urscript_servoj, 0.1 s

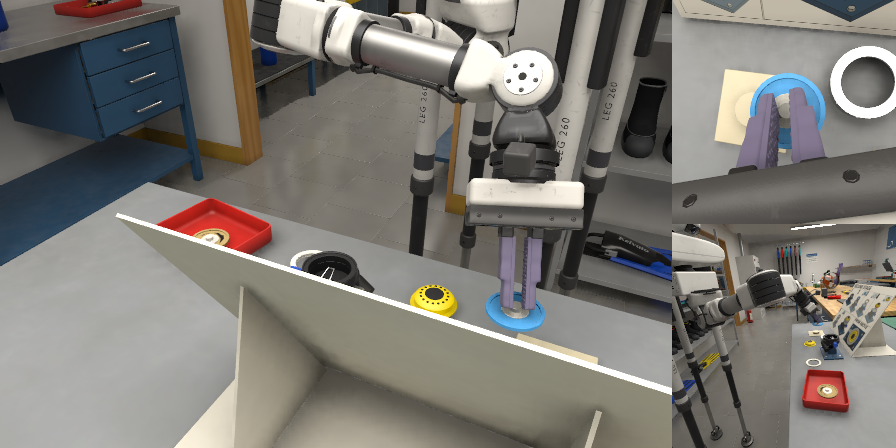R joints 25 105 -88 122 -108 70 71, 664 316 96, 47 32 -83, 55 -84 -1, 11. Torso joints 573. Camera 1105 471 462, -62 -58 -53, -67 74 -3
servoj([0.4364, 1.8403, -1.5281, 2.1350, -1.8819, 1.2189, 1.2466])
rq_move(231)
set_torso([0.573])

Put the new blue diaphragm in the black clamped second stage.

servoj([0.5612, 1.8558, -1.4981, 2.1669, -1.8563, 1.2293, 1.2489])
rq_move(237)
